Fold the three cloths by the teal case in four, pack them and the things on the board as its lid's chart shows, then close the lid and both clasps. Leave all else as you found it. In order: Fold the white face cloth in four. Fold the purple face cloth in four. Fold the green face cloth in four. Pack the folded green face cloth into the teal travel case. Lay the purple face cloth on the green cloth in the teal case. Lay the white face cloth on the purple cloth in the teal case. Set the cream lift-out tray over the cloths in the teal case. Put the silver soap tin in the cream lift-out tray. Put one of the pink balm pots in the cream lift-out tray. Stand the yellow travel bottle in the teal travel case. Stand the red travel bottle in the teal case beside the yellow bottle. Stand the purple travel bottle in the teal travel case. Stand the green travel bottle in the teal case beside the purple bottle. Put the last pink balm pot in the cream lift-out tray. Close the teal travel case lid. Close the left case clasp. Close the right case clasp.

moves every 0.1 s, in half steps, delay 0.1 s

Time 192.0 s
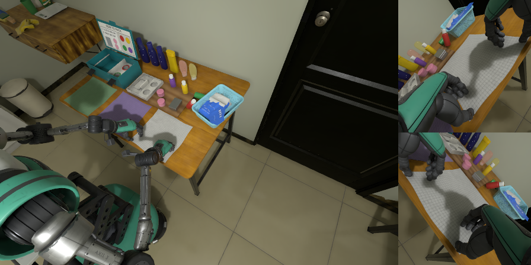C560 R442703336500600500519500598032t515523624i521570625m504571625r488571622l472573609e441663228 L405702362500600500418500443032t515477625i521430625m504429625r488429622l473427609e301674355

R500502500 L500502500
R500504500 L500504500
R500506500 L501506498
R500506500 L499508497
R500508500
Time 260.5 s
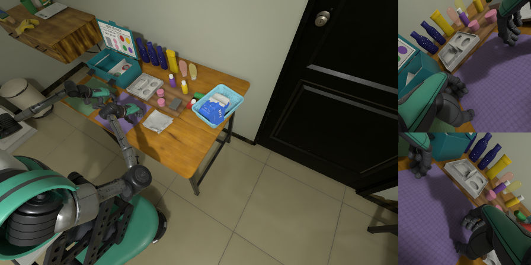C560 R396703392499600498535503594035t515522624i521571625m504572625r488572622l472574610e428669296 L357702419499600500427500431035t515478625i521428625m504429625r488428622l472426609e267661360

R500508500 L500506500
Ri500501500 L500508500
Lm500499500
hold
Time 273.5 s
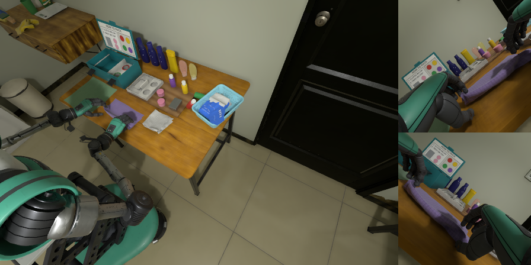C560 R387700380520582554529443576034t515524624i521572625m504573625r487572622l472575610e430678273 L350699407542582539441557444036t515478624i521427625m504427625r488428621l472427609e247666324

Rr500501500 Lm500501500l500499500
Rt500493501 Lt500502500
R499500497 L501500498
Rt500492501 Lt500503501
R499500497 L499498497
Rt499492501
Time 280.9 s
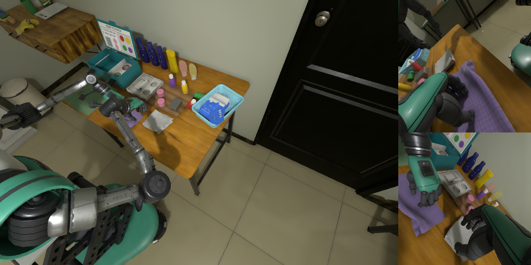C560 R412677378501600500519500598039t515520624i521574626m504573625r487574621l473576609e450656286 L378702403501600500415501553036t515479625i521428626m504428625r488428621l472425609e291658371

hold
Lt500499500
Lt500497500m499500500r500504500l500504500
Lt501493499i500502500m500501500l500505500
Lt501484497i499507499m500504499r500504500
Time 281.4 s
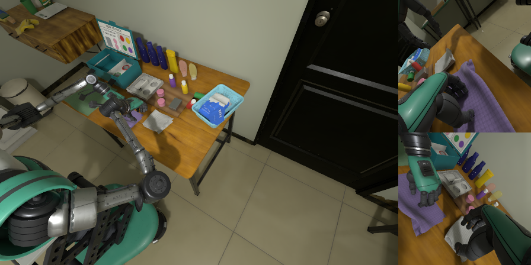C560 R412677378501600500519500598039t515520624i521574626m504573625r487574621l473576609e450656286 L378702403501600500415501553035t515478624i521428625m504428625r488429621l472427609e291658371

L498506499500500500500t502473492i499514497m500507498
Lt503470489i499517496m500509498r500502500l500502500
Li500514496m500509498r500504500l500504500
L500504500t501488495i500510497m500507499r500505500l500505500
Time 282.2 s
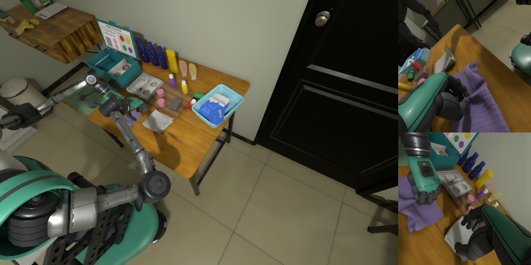C560 R412677378501600500519500598039t515520624i521574626m504573625r487574621l473576609e450656286 L378702404502600500415501553000t517453618i521439624m504441623r488439621l472437609e291658371

Lt502484492i500515495m500506498r500503500l500503500
Lt502483492m501506498l500503500
Lt502482492i500516495m501507498r500502500
L499506497t501482491
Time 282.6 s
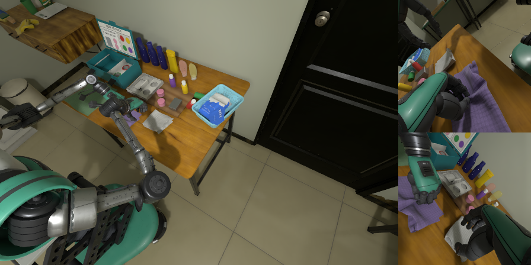C560 R412677378501600500519500598039t515520624i521574626m504573625r487574621l473576609e450656286 L378702404502600500415501553000t518453619i522440625m504443624r488443621l472442609e291658371

Li498517494r500502500l500501500
Lt501480490i498518493m500508497r500503500l500502500
Li499518493
L498508499
Li500519493l501501500
Lt502480489m500508497
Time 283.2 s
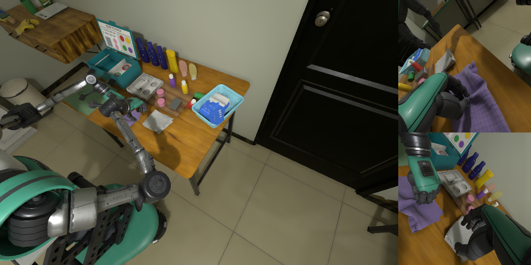C560 R412677378501600500519500598039t515520624i521574626m504573625r487574621l473576609e450656286 L378702404502600500415501553000t517453620i521439625m504444624r488446621l472444609e290658371

Lt502479489l500501500
L498506499i499520493r500501500l500501500
Li499520492m501508496l500501500
L498508499t502478488r500502500l500501500
Li500521492m501508496l500501500
Ll500501500
hold
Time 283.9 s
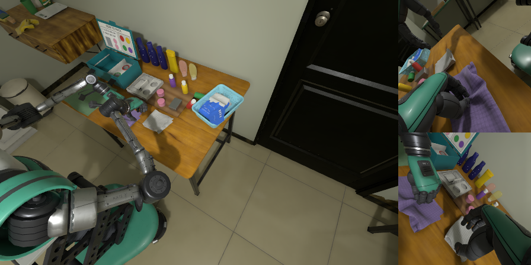C560 R412677378501600500519500598039t515520624i521574626m504573625r487574621l473576609e450656286 L378702404502600500415501553000t517454620i520440626m504445624r488448621l472446609e290658371

L498508499t502477488
L498506499
L498500499
L498490499m501509496l500501500
L498474499i499522491
L500458500r500501500
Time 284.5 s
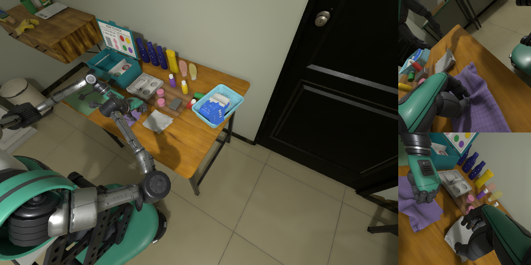C560 R412677378501600500519500598039t515520624i521574626m504573625r487574621l473576609e450656286 L377701403501600500415501553000t518453621i521439626m504445624r488448621l472446609e290658371

L502454501498500499500t502477487
L502454501
L501456503
L501456503
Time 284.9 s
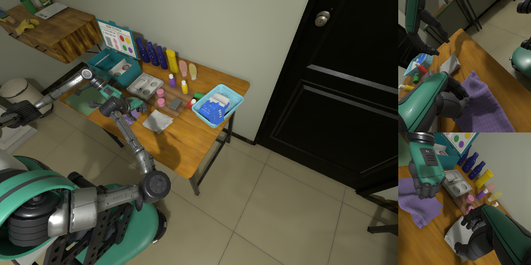C560 R412677378501600500519500598039t515520624i521574626m504573625r487574621l473576609e450656286 L378692404501600499415502553000t516453621i517439626m504446624r488449621l472447609e290656373

L503454503
L505452504499498502500
L508452506
L508456506499498502500
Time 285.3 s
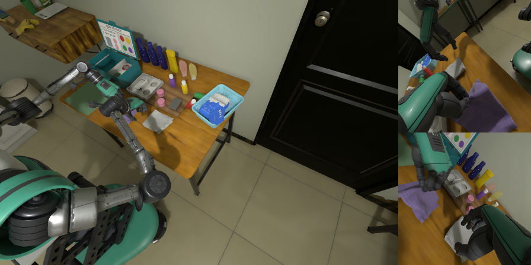C560 R412677378501600500519500598039t515520624i521574626m504573625r487574621l473576609e450656286 L378683404501600500415501553000t516453621i517439626m504446624r488449621l472447609e291653375

L511460509
L513466510502496501500
L524474510502496501500
L529480512500494500500
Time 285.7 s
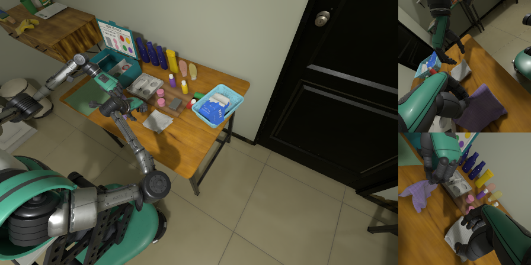C560 R412677378501600500519500598039t515520624i521574626m504573625r487574621l473576609e450656286 L381674406500600500414500551000t516453621i517439626m504446624r488449621l472447609e296649378

L530488511
L525492508500496500500
L516496504
hold
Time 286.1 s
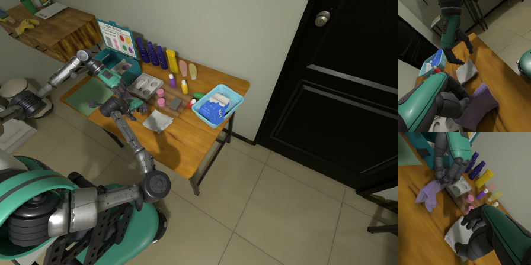C560 R412677378501600500519500598039t515520624i521574626m504573625r487574621l473576609e450656286 L386672408500600499413500549000t516453621i517439626m504446624r488449621l472447609e301647379

L500500500
hold
hold
hold
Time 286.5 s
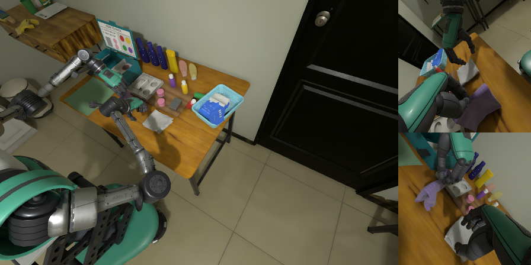C560 R412677378501600500519500598039t515520624i521574626m504573625r487574621l473576609e450656286 L387672409500600500412500548000t516453621i517439626m504446624r488449621l472447609e301647379

hold
hold
hold
hold
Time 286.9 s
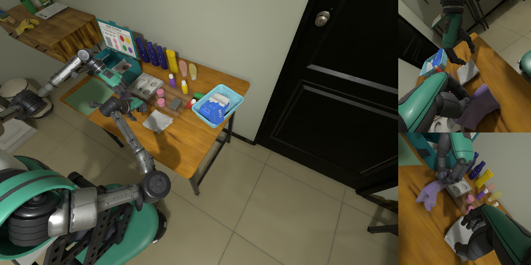C560 R412677378501600500519500598039t515520624i521574626m504573625r487574621l473576609e450656286 L387672409500600500412500548000t516453621i517439626m504446624r488449621l472447609e301647379

hold
hold
hold
hold
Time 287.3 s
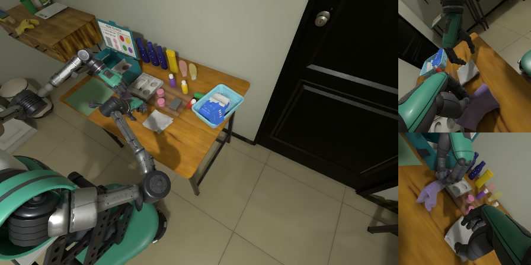C560 R412677378501600500519500598039t515520624i521574626m504573625r487574621l473576609e450656286 L387672409500600500412500548000t516453621i517439626m504446624r488449621l472447609e301647379

hold
hold
hold
hold
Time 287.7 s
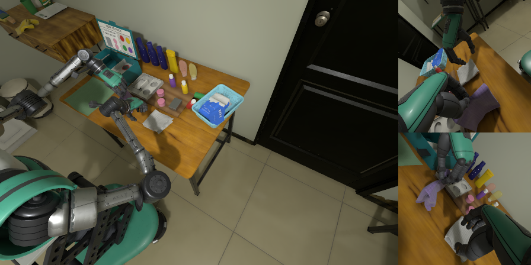C560 R412677378501600500519500598039t515520624i521574626m504573625r487574621l473576609e450656286 L387672409500600500412500548000t516453621i517439626m504446624r488449621l472447609e301647379

hold
hold
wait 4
L506504496
L511508494501500498500
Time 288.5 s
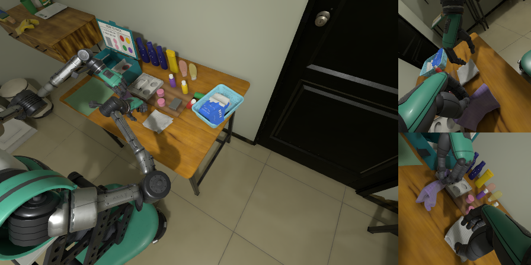C560 R412677378501600500519500598039t515520624i521574626m504573625r487574621l473576609e450656286 L387672409500600500412500548000t516453621i517439626m504446624r488449621l472447609e301647379

L500516500500500496500
L481522509498500495500
L467528516497500492500
L464528519495500491500
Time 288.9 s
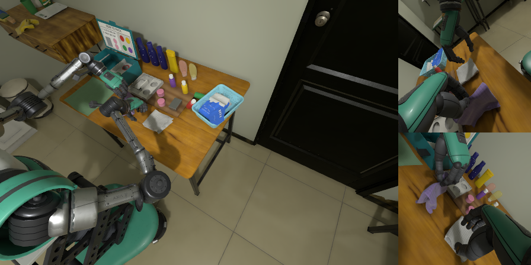C560 R412677378501600500519500598039t515520624i521574626m504573625r487574621l473576609e450656286 L386675409503600499412503548000t516453621i517439626m504446624r488449621l472447609e300649378

L464528519495500491500
L466528518495500491500
L467528516495500491500
L467528516495500491500
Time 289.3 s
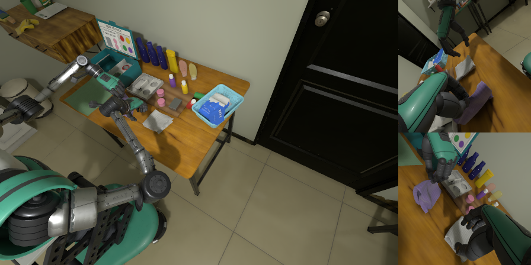C560 R412677378501600500519500598039t515520624i521574626m504573625r487574621l473576609e450656286 L379682413509599495413511548000t516453621i517439626m504446624r488449621l472447609e295652376

L467528516495500491500
L467528516495500491500
L467528516495500491500
L466528518496500490500
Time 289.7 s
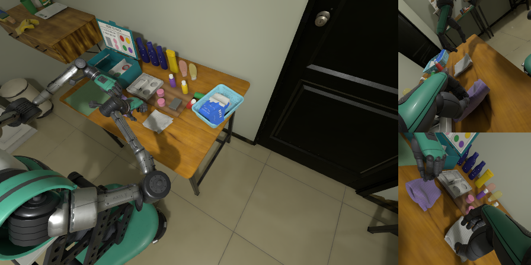C560 R412677378501600500519500598039t515520624i521574626m504573625r487574621l473576609e450656286 L372688417516598491414518547000t516453621i517440626m504446624r488449621l472447609e291654374

L466528518496500490500
L466528518495500491500
L467526516495500491500
L467524516495500491500
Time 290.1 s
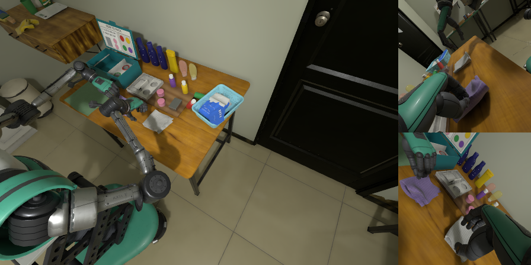C560 R412677378501600500519500598039t515520624i521574626m504573625r487574621l473576609e450656286 L366693420523597488415526547000t516453621i517440626m504446624r488449621l472447609e289656373

L464522517495500491500
L466520518496500494500
L471516516496500494500
L479510513
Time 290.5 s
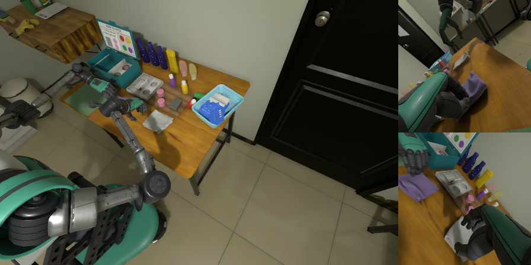C560 R412677378501600500519500598039t515520624i521574626m504573625r487574621l473576609e450656286 L359698424528595485417532546000t516453621i517440626m504446624r488449621l472447609e288656373

L489506506499500497500
hold
hold
hold
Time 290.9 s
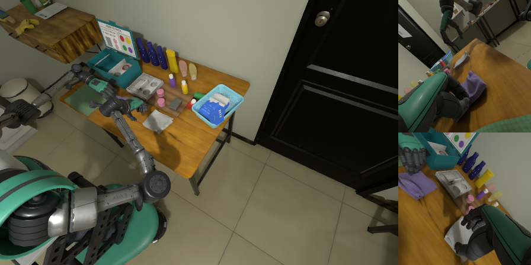C560 R412677378501600500519500598039t515520624i521574626m504573625r487574621l473576609e450656286 L357699425530594484418534545000t516453621i517440626m504446624r488449621l472447609e289655373

Lt502481490i502519493m501506497r499498501l500498501
L497498501t500497498i503507497m500497500r499491501l499492501
Lt499518503i503494499m500487501r500483501l499484501
Lt498525503i503489499m500487500r500481500l500486500
Lt498525503i501487500m500486500r500488499
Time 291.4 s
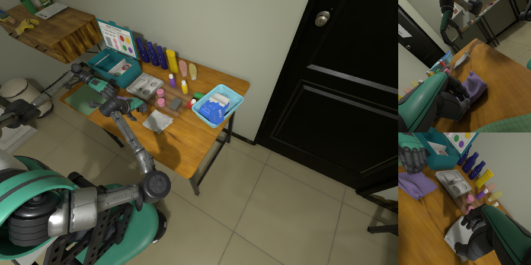C560 R412677378501600500519500598039t515520624i521574626m504573625r487574621l473576609e450656286 L357699425530594484418534545008t516461622i520438625m504438625r487437622l471435610e289655373

Lt499513501m500492500r500494499l501493499
Lt500504501i500498501m500496501
hold
Lt500499500i500501500
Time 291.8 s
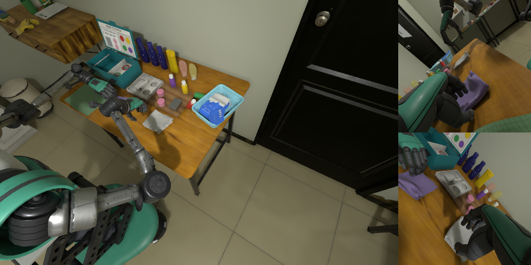C560 R412677378501600500519500598039t515520624i521574626m504573625r487574621l473576609e450656286 L357699425530594484418534545036t515479624i521428626m504428625r487428621l472427609e289655373

Ll500499500
L498498499
hold
hold
L500498500
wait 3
L495486502
L491472505e487488505
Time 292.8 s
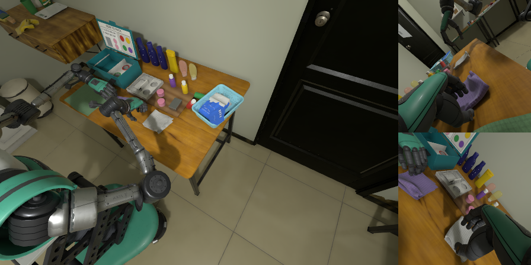C560 R412677378501600500519500598039t515520624i521574626m504573625r487574621l473576609e450656286 L356699426530594484418534545035t515478624i521429625m504428626r487428621l472426609e289655373

L489460506502498501500
L489460506501494503500
L494464504500486504500
L496470500501480509500
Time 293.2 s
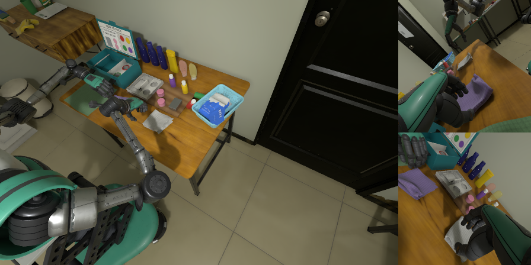C560 R412677378501600500519500598039t515520624i521574626m504573625r487574621l473576609e450656286 L354691427529594485416533543035t515478624i521429625m504428626r487428621l472426609e285653374

L498476495502478510500
L498476495504478510500
L498480495502476510500
L498482495503476508500
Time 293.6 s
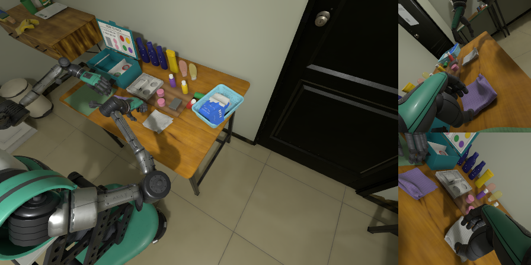C560 R412677378501600500519500598039t515520624i521574626m504573625r487574621l473576609e450656286 L354686426524597491408526529035t515478624i521429625m504428626r487428621l472426609e278653372

L497486492503478508500
L498486490502478510500
L498490490502476510500
L498492490503478508500
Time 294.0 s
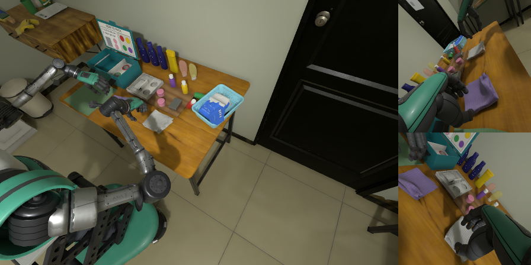C560 R412677378501600500519500598039t515520624i521574626m504573625r487574621l473576609e450656286 L353683425519598496403519514035t515478624i521429625m504428626r487428621l472426609e271653369

L495494491503482508500
L496496494502488505500
L500498496501492503500
hold
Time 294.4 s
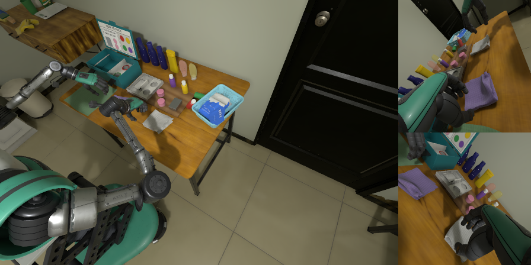C560 R412677378501600500519500598039t515520624i521574626m504573625r487574621l473576609e450656286 L352682424514599500401514502035t515478624i521429625m504428626r487428621l472426609e266652367

L498500499
hold
L500500500
L510500496499504502500
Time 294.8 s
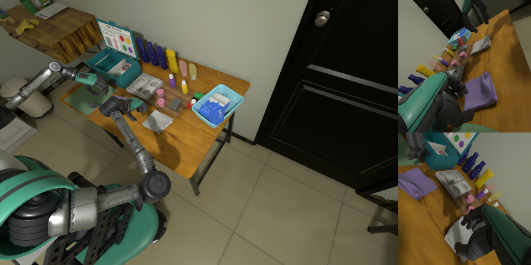C560 R412677378501600500519500598039t515520624i521574626m504573625r487574621l473576609e450656286 L352682424514599500401514501035t515478624i521429625m504428626r487428621l472426609e265652366

L522502490500506504500
L532506481499508506500
L541510476499510508500
L541514476501510509500
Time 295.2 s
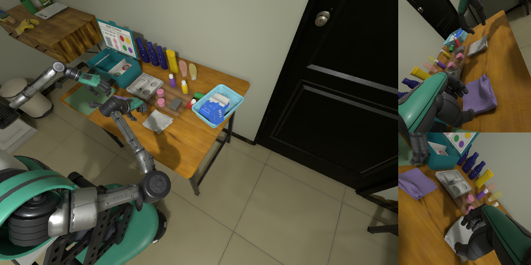C560 R412677378501600500519500598039t515520624i521574626m504573625r487574621l473576609e450656286 L356684421511599499401511506035t515478624i521429625m504428626r487428621l472426609e268653368

L538516477501510509500
L531520478501510507500
L526522480501510507500
L522524483501512509500
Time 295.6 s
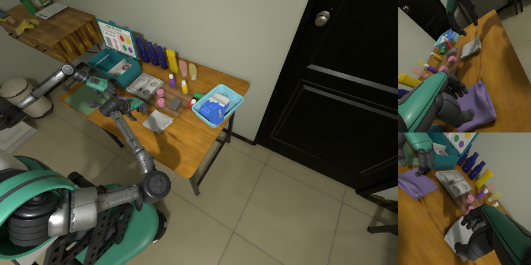C560 R412677378501600500519500598039t515520624i521574626m504573625r487574621l473576609e450656286 L364688416504600499401504514035t515478624i521429625m504428626r487428621l472426609e276655370

L517524485501510509500
L512530488500506504500
L505536487e498506495
L500538485
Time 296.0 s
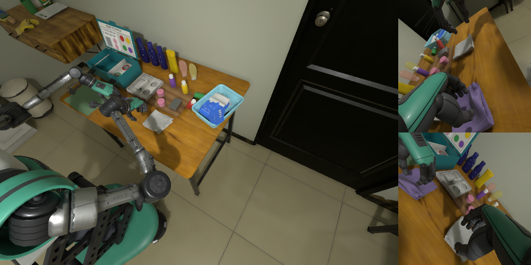C560 R412677378501600500519500598039t515520624i521574626m504573625r487574621l473576609e450656286 L367693413500600500402500519035t515478624i521429625m504428626r487428621l472426609e279656370

L497536481
L496528483
L497520488
L498510495
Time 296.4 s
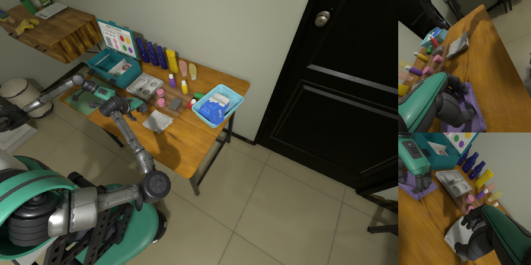C560 R412677378501600500519500598039t515520624i521574626m504573625r487574621l473576609e450656286 L366700410500600499402500519035t515478624i521429625m504428626r487428621l472426609e277657368

hold
hold
L499484497
L501468498
L500454500500496500500
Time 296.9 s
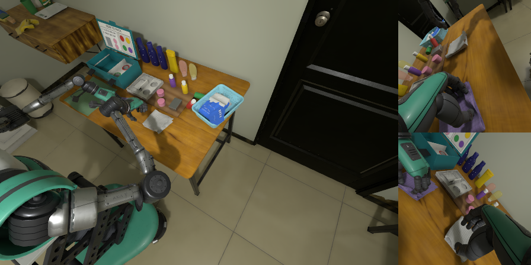C560 R412677378501600500519500598039t515520624i521574626m504573625r487574621l473576609e450656286 L366700409500600499402500519035t515478624i521429625m504428626r487428621l472426609e276658368

L500452500500490500500
L499456502500480500500
L497464503500474500500
L496468505500472500500
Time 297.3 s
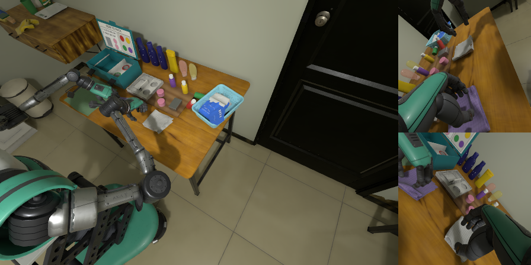C560 R412677378501600500519500598039t515520624i521574626m504573625r487574621l473576609e450656286 L366691410500600500401500512035t515478624i521429625m504428626r487428621l472426609e274655369

L492470508502472501500
L492472509502470501500
L489474511501470498500
L486476513501470498500
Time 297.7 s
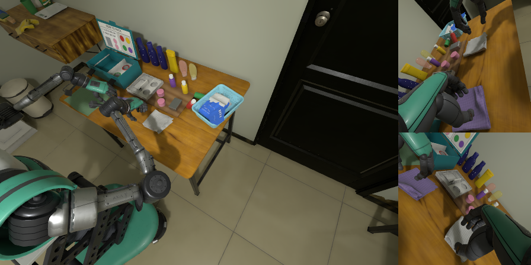C560 R412677378501600500519500598039t515520624i521574626m504573625r487574621l473576609e450656286 L365684411500600500401500488035t515478624i521429625m504428626r487428621l472426609e270653368

L485480515500472500500
L484484517500472500500
L481486518500472500500
L481488520500470500500
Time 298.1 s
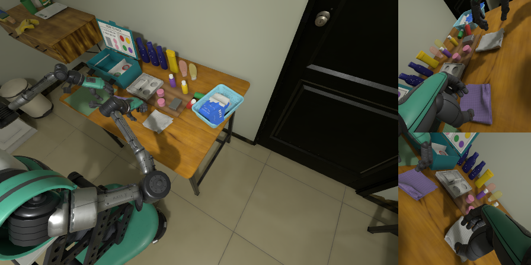C560 R412677378501600500519500598039t515520624i521574626m504573625r487574621l473576609e450656286 L362681414500600500405500470035t515478624i521429625m504428626r487428621l472426609e267652368

L479490519500472500500
L481494518500478500500
L486498513502484501500
L492500508502490501500
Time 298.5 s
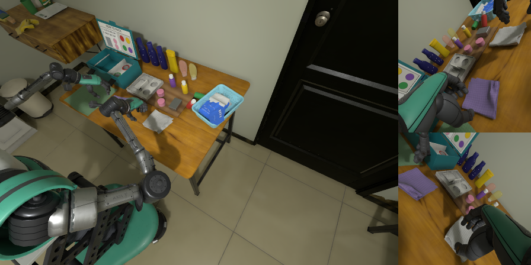C560 R412677378501600500519500598039t515520624i521574626m504573625r487574621l473576609e450656286 L358679418500600500412500452035t515478624i521429625m504428626r487428621l472426609e265651367

hold
hold
hold
B500502500
B500510500
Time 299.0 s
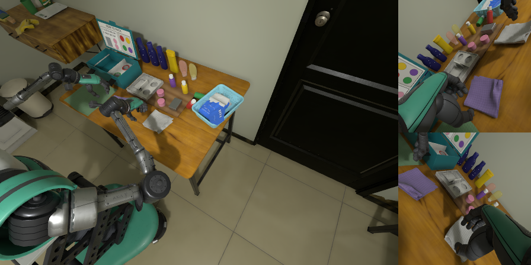C560 R412677378501600500519500598039t515520624i521574626m504573625r487574621l473576609e450656286 L357679419500600500414500448035t515478624i521429625m504428626r487428621l472426609e264651367

B500521500
B500532500
L492502503498500499500 B500541500
L495500502 B500549499
